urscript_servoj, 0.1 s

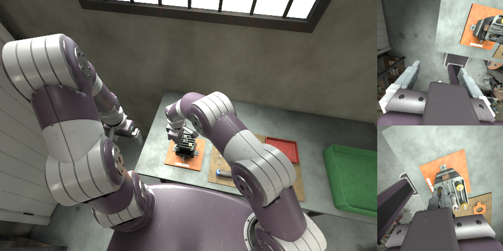R joints -45 51 23 69 1 37 -37, 397 149 975, -1 0 -100, 99 -15 -1, 9. L joints 31 5 32 120 0 23 -31, 298 332 1089, 0 0 -100, 0 -100 0, 94. Torso joints 862. Base. Camera 11 16 1725, 54 11 -84, 21 -98 0
servoj([-0.7844, 0.8893, 0.4089, 1.1990, 0.0094, 0.6473, -0.6408]) # right
rq_move(230) # right
servoj([0.5397, 0.0919, 0.5583, 2.0871, -0.0006, 0.4051, -0.5393]) # left
rq_move(0) # left
set_torso([0.862])
set_base([0.000, 0.000, 0.0000])

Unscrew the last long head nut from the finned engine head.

servoj([-0.7865, 0.8842, 0.4137, 1.2023, -0.0002, 0.6397, -1.1456]) # right
rq_move(255) # right
servoj([0.5410, 0.0926, 0.5583, 2.0865, 0.0000, 0.4053, -0.5410]) # left
set_base([0.000, 0.000, 0.0005])
